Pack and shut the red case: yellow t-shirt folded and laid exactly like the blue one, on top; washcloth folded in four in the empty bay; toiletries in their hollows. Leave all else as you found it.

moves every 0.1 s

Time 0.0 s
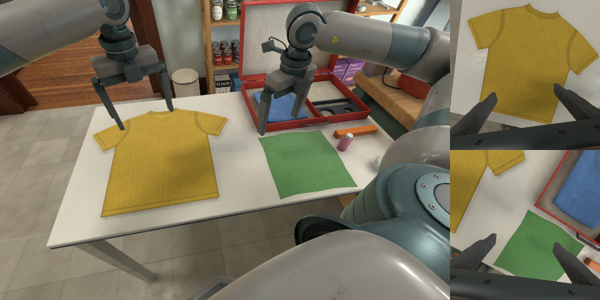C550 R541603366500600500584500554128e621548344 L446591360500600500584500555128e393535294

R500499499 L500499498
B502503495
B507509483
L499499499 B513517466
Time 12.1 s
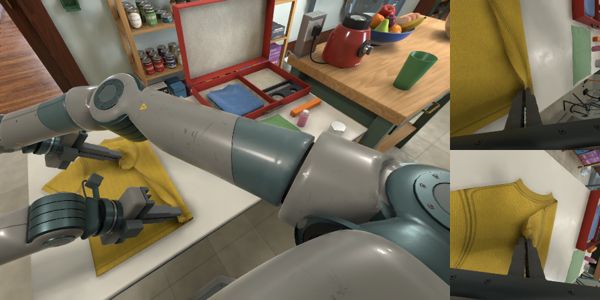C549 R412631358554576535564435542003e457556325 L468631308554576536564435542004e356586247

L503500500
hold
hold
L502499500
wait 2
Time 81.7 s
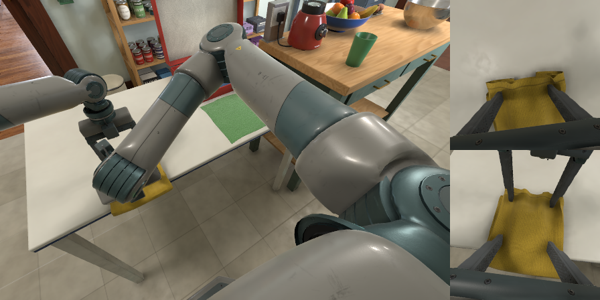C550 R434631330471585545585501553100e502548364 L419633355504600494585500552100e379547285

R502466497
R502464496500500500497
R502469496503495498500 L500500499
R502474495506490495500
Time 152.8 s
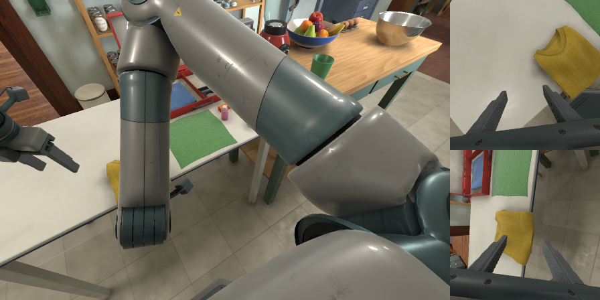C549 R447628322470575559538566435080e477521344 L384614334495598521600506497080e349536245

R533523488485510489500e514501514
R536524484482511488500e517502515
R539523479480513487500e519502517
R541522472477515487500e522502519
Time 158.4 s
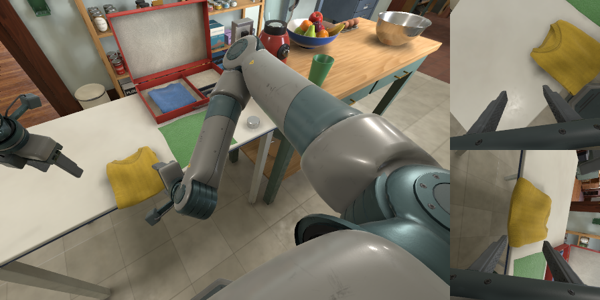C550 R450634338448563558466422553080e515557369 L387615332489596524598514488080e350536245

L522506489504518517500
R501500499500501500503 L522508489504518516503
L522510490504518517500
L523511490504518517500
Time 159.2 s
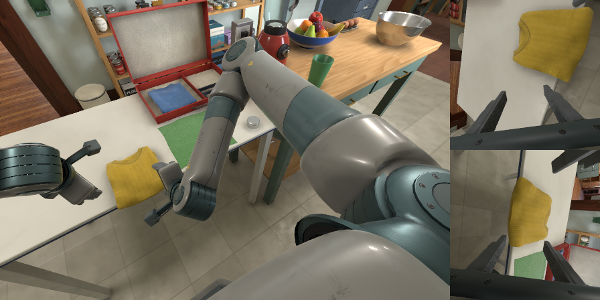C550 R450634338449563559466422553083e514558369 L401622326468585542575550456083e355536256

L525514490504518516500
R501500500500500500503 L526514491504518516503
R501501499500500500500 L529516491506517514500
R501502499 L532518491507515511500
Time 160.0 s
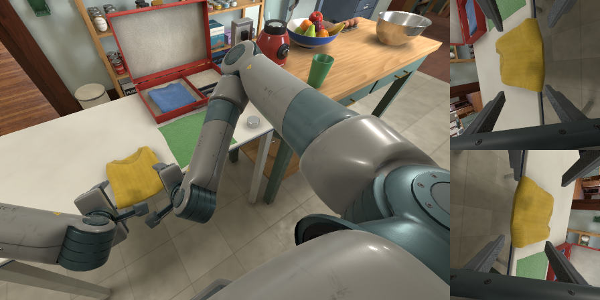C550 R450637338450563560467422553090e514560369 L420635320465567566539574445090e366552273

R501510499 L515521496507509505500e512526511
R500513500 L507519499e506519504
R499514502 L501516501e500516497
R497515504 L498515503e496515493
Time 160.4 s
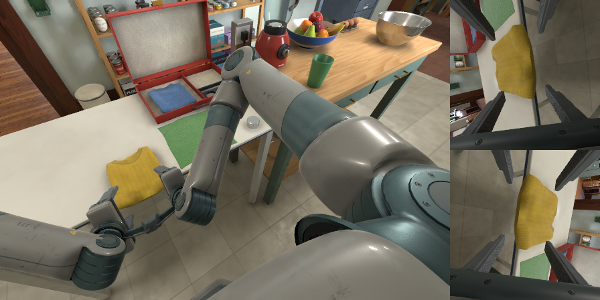C550 R450640338450563560467422553090e514563368 L422640320467562571533578447090e369560275

R496514506 L496514506e493515490
R494513508 L494512509e492515488
R492511512e510507502 L492511512e491511488
R491509514e516511503 L491509514e491511486
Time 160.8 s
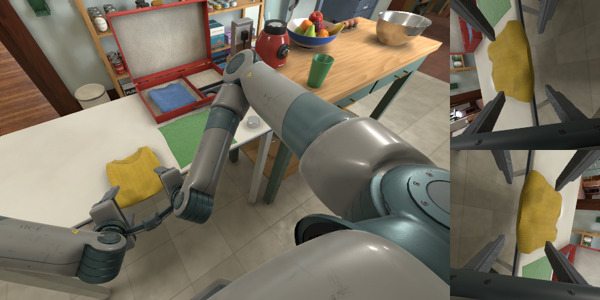C550 R448645341450563560467422553090e515565368 L420645323467562571533578447090e367565272

R494506511e516511503 L493506511e493507489
Le495504493
R499501502 L499501502500500500500
hold
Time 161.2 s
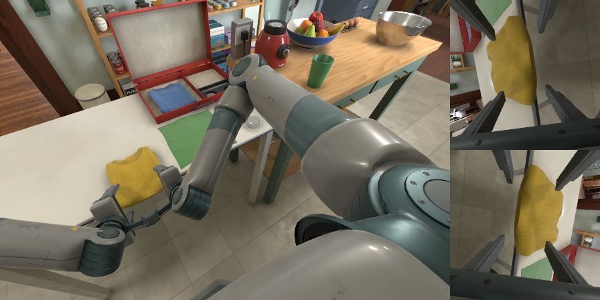C550 R447647344450563560467422553090e519568369 L418647326467562571533578447090e365567270

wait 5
R500498498 L500499499
hold
hold
R500499499
hold
hold
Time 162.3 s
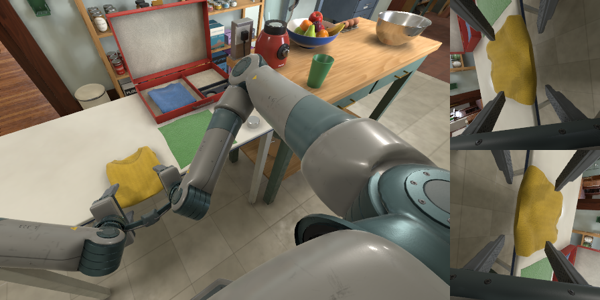C550 R446646344450563560467422553090e519568369 L418647326467562571534578447090e365567270

R500499499500500500476 L500499499500500500476
hold
hold
hold
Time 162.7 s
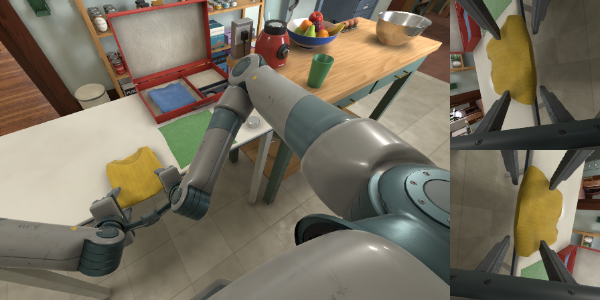C550 R446646344450563560466422553066e519568369 L418647326467563571534578447066e365567270

R501499500500500500480 L501499499500500500480
hold
hold
hold
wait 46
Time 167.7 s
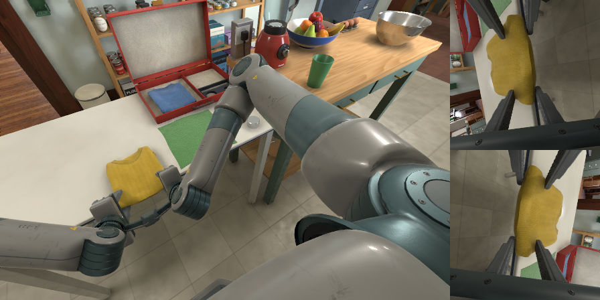C550 R447646344450563559466422554046e519567369 L418647326467563571534578447046e365567270

R500499499501500500490 L500499499500500500490
R500499499501500500490 L500499499500500500490
R500500499500500500492 L500499499500500500492
R501499499500500500500
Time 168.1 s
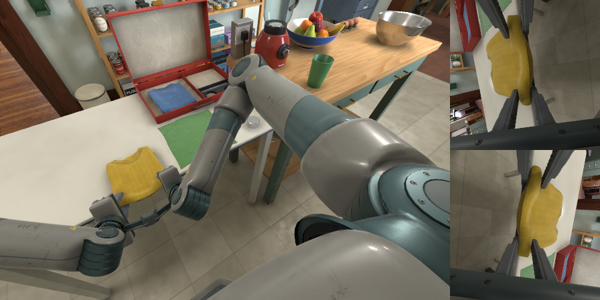C550 R446647344450563560466422553028e518568369 L418647326467563571534578447029e365566270

R501499499
hold
R500499499500500500490 L501499499500500500490
R500499499500500500490 L501499499500500500490
R500499499500500500497 L501499499500500500497
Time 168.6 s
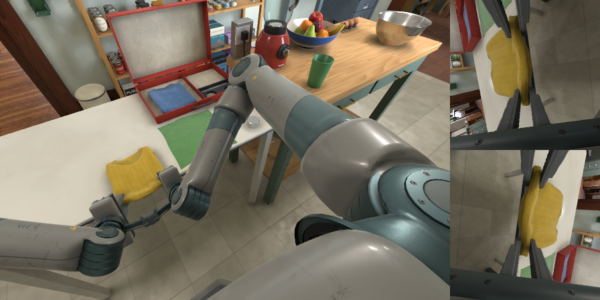C550 R446646344450563560466422553019e518568369 L418647326467563571534578447019e365566270

hold
hold
hold
R501499500500500500492 L500500500500500500492
R501499500500500500492 L500500500500500500492
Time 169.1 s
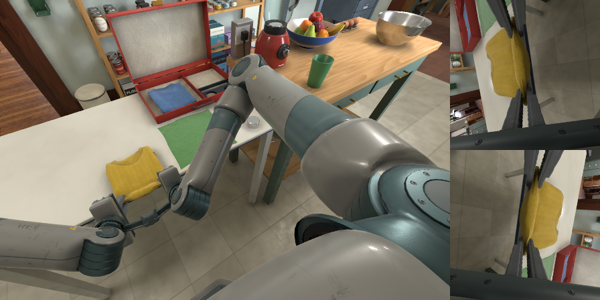C550 R446646344450563560466422553009e518568369 L418647326467563571534578447009e365566270

L500499499500500500495
L501499499500500500495
hold
R500500499
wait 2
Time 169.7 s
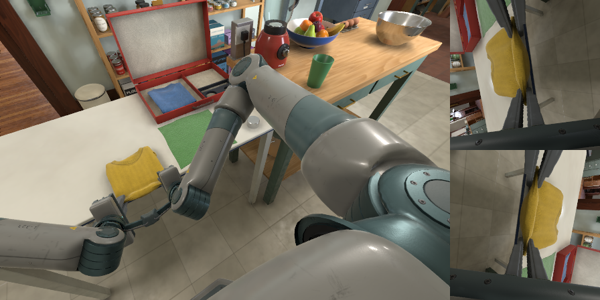C550 R446647344450563560466422553009e519568369 L418647326467563571534578447008e365566270

hold
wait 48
R498492503497500498500 L497492503497500498500
R496485507493500496500 L495485507493500496500
R494478510491500494500 L493478510491500494500
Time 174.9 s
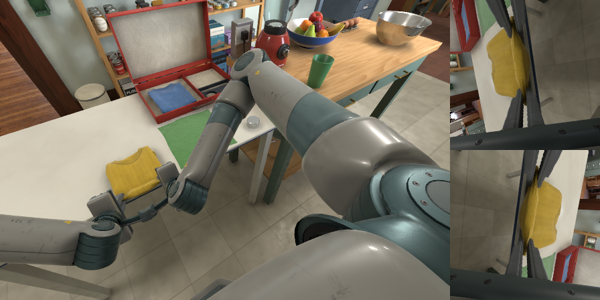C550 R446644345452566557464425556009e520565370 L417644327469566568535575444008e364564269

R494476511489500493500 L493476511489500493500
R493474511489500493500 L493474511489500493500
R493473511488500493500e514454505 L493474511489500493500e493470491
R493473510488500493500 L493473511489500492500e493456489
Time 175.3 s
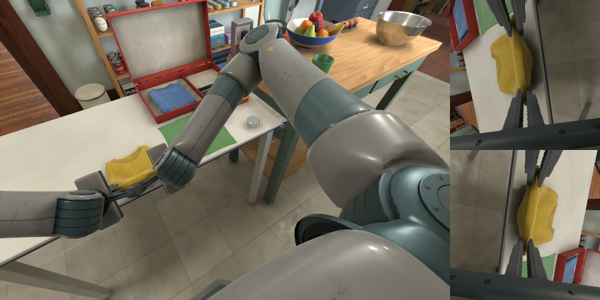C550 R443637349457576548459436565009e524552372 L415637331474576559541564435008e360551266

R493473511488500493500 L494472511489500492500
R493471510489500492500 L493471511489500492500
R494471511489500492500 L494471510488500493500
R493470510489500492500 L493470510488500493500
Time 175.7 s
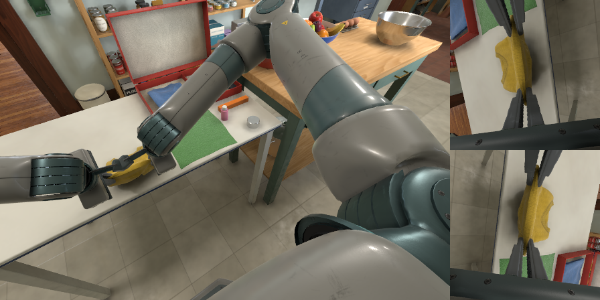C550 R441628353464585539454448572009e528538372 L412628334480585549545552428008e359537263

R493470510489500493500 L493469511488500493500
R493468510489501493500 L493468511488499493500
R493468510489501492500 L493468511489499493500
R493468511489501492500 L493468510489499493500e505474497
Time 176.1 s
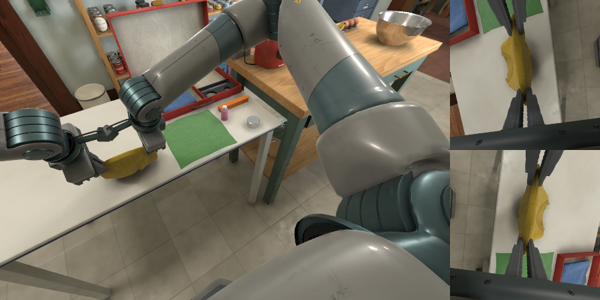C550 R439619356472592528451461578008e530528371 L410619338486592537549539422008e360526261

R493468511489500492500 L494469510489500493500e506477499
R493469511490500493500 L493468511489500493500
R492469510491500494500 L494468511490500494500
R493469511492500495500e494487495 L493469512491500495500
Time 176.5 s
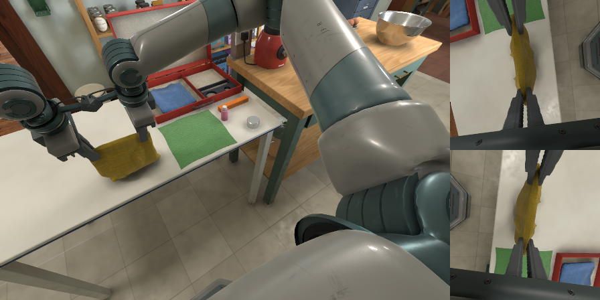C550 R437609360479596518448474582008e530522369 L408609342493596526552526418007e362520260

R492468511492500495500 L493469512492500495500
R492468512492500495500 L493469512492500495500
R492468512492500494500 L493469512492500495500
R492469512493500494500 L492469512492500496500
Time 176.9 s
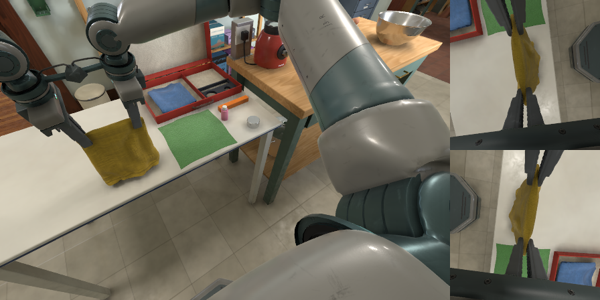C550 R434599364485598509447484583008e528518368 L405600346498598517553516416007e364517262

R492469512493500494500 L492469512492500496500
R492469512493500495500 L492469512492499496500e514494515
R493470512493500495500 L493470511492499496500e515495516
R495478508 L495477508494500497500e512496513
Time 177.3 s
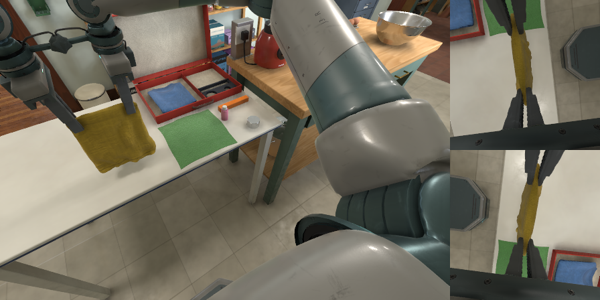C550 R432591368490600502446493584008e523516366 L403591350502600510554507416007e367515265

R497487504497500498500
hold
hold
hold
